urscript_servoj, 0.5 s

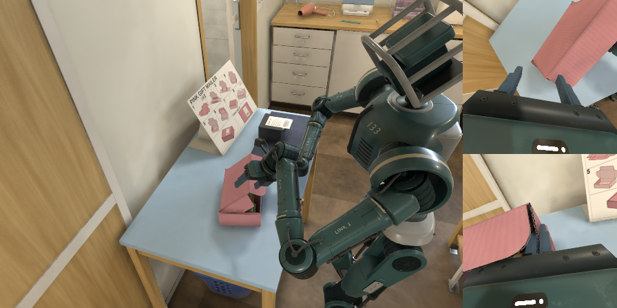R joints 42 37 -92 106 -49 -75 113, 507 -123 110, 100 3 -4, 2 -99 -11, 2. L joints 60 32 -65 122 38 -95 11, 469 75 206, 57 -11 -81, -75 -48 -46, 68. Torso joints 456. Base. Camera 317 850 1019, 19 -74 -65, -98 -20 -6
servoj([0.7303, 0.6525, -1.5995, 1.8552, -0.8572, -1.3126, 1.9685]) # right
rq_move(250) # right
servoj([1.0442, 0.5543, -1.1344, 2.1329, 0.6699, -1.6656, 0.1945]) # left
rq_move(97) # left
set_torso([0.456])
set_base([0.000, 0.000, 0.0000])

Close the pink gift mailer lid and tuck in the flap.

servoj([0.7294, 0.6509, -1.5947, 1.8580, -0.8191, -1.3117, 1.9559]) # right
rq_move(254) # right
servoj([1.0929, 0.3824, -1.1425, 1.8137, 1.0444, -1.5132, -0.2282]) # left
rq_move(136) # left
set_base([0.000, 0.000, 0.0001])
